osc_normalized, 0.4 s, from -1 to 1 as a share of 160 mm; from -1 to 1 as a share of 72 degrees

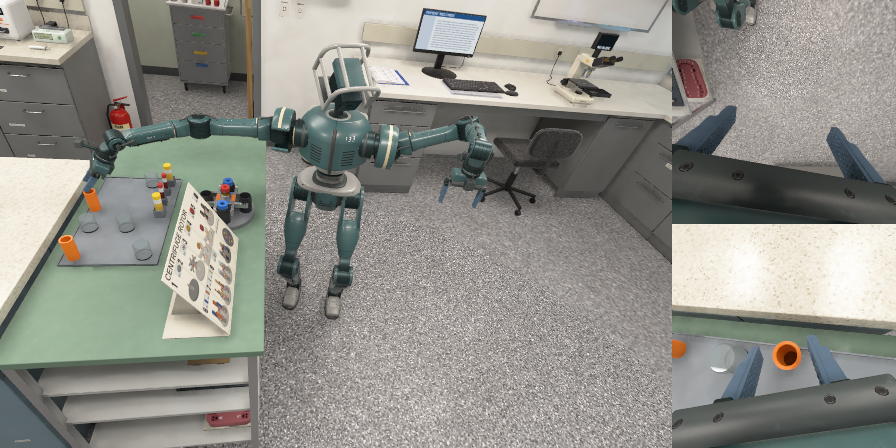R 379 -873 126, 31 -53 -79, -85 -52 1, 54. L 336 473 284, 0 0 -100, 0 100 0, 110. Base. Camera 1432 38 1034, -76 2 -65, -9 99 13

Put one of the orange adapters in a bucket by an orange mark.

[0.004, -0.004, -0.035, 0.000, 0.000, -0.004, 0.02, 0.000, 0.000, 0.000, 0.000, 0.000, 0.000, -1.00, 0.000, 0.000, 0.000]
